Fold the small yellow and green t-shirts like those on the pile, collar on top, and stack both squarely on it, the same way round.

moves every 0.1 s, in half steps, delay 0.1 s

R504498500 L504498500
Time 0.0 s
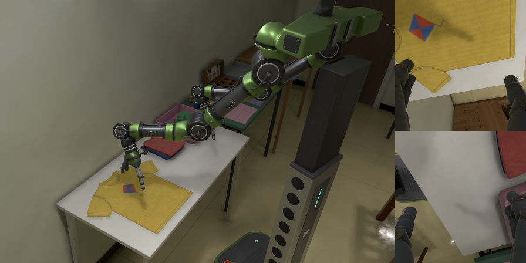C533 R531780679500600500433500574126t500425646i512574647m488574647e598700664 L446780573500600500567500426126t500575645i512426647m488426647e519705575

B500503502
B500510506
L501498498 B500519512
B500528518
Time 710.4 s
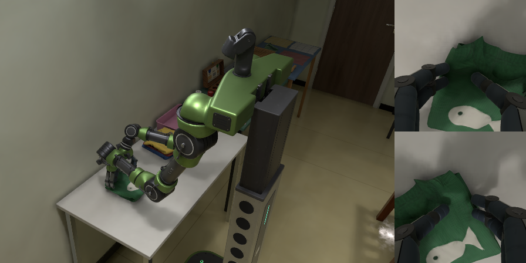C533 R429818634510599508574488566031t500475645i512524647m488524647e521758619 L415819605498599488521512597031t500525646i512476647m488476647e479761539

hold
R497498501
L500498500
hold
hold
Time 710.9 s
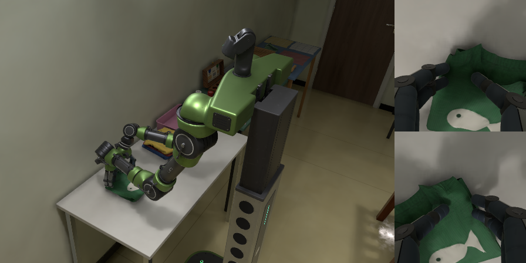C533 R427819635510599508574488566031t500475645i512524647m488524647e519757620 L413819606497599488521512597031t500525646i512476647m488476647e478760540

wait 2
R503490499499500502500 L503490499
R504480502498498504500 L503480499503502499500
R505468503497498505500 L501466498506502501500
R508456506496496509500 L500458496509502500500
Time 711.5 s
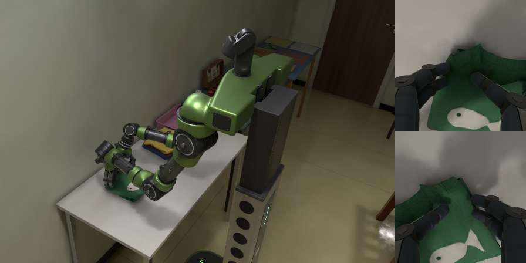C533 R427817635509599507574489566031t500475645i512524647m488524647e519757620 L413818606498599489522512597031t500525646i512476647m488476647e478760540

R517450515492494512500 L501458489512506499500
R529450527491492514500 L499462484514508498500
R540458536491492514500 L499470478514508498500
R547466542494492513500 L498476475514508498500
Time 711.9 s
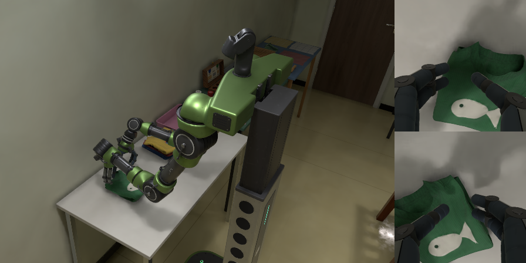C533 R429810637502600504572495569031t500475645i512524647m488524647e523759621 L413811605498600495524505597031t500525646i512476647m488476647e478761538

R552474544496492509500 L501482474512508499500
R554480545497492507500 L502488472511508501500
R553484547497494507500 L502490472509508500500
R553490547497494505500 L502494472507506499500
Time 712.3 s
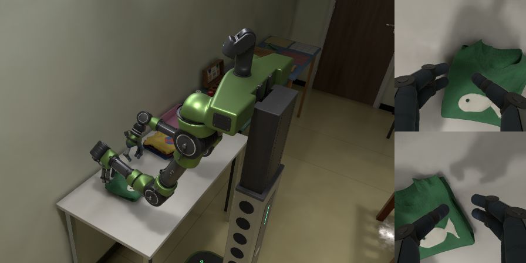C533 R437805644496600501569502572031t500475645i512524647m488524647e530762623 L413808601498600503529498596031t500525646i512476647m488476647e479763534

R555492548497494505500 L502494472504506500500
R554494545498494504500 L505496471504506500500
R550494543501494503500 L502496472504506500500
R545496536501496503500 L502498477
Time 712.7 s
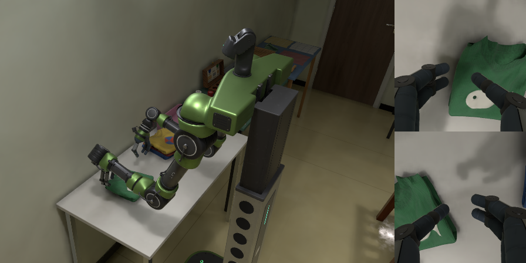C533 R446804652492600499566506575031t500475645i512524647m488524647e536764624 L413807596499600506532494594031t500525646i512476647m488476647e481764531

R537498530 L502498481502504501500
R527498523500498500500 L502498486
R516498512500498500500
hold
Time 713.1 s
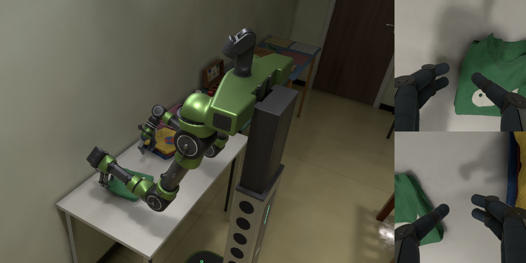C533 R452803658491600499565506576031t500475645i512524647m488524647e540765625 L413807593499600508535493594031t500525646i512476647m488476647e482765529

hold
R503498499
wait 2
R496500494498498499500t500499500i500501500m500501500 L503498499501500498500t500501500i500499500m500499500
R491500487497494501500 L502500501504502497500
